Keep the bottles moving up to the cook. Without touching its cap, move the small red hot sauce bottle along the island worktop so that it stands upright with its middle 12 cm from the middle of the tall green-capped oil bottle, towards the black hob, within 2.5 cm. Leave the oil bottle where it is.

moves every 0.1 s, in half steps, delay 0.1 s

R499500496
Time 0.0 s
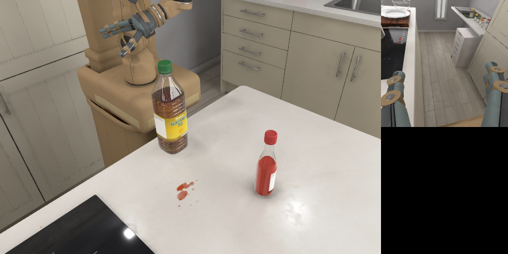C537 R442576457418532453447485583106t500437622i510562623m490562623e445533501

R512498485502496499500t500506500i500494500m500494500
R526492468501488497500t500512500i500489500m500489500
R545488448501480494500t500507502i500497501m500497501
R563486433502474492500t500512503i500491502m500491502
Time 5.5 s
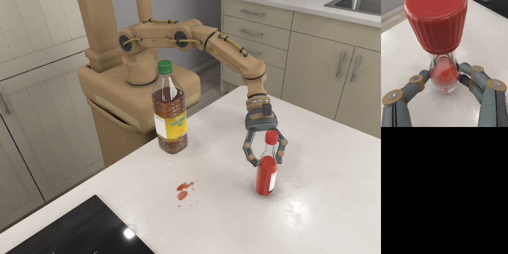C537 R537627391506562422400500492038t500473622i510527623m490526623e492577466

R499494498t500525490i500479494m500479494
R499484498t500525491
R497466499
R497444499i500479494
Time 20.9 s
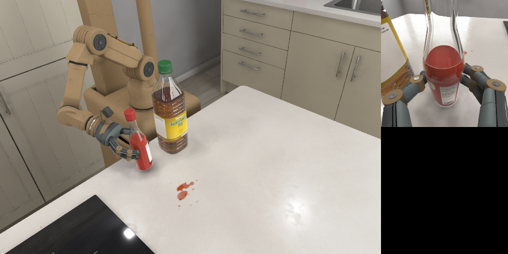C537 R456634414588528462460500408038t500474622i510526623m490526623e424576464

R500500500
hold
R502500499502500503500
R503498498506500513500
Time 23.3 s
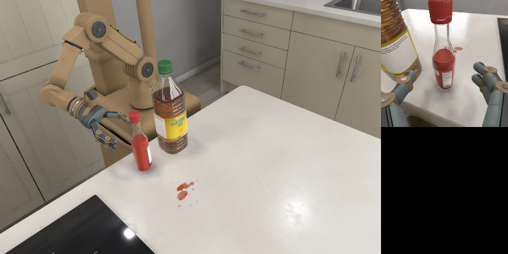C537 R444622420585536462459500409079t500453622i510546623m490546623e424570472

R488478503
hold
hold
hold
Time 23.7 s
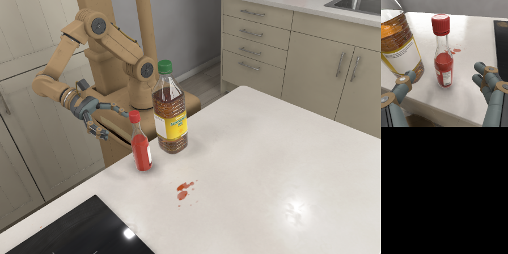C537 R441618421585536461458501409080t500452622i510547623m490546623e424569475

R502500499
hold
R503500498
hold
R503500498
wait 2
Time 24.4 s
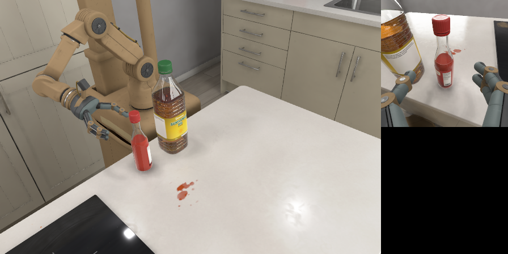C537 R441618421585535461458501409080t500452622i510547623m490546623e424568475

hold
hold
hold
hold
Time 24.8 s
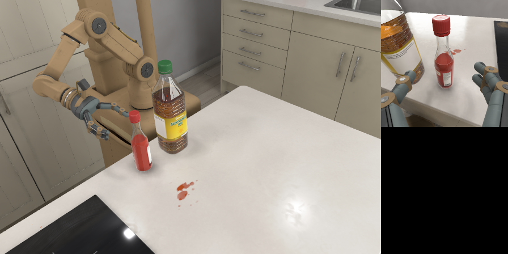C537 R442618421585535461458501409080t500452622i510547623m490546623e424568475

hold
hold
hold
hold
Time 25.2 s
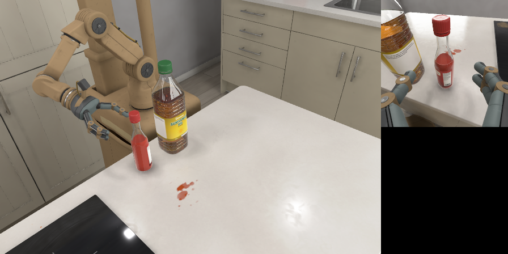C537 R442618421585535461458501409080t500452622i510547623m490546623e424568475

done
